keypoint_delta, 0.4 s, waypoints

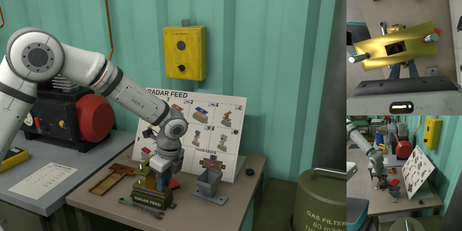R -57 536 762, -17 98 14, 59 -1 81, 22. Camera 612, -2 38 93, 100 5 0

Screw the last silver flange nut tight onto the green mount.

R507469497499499500499499499
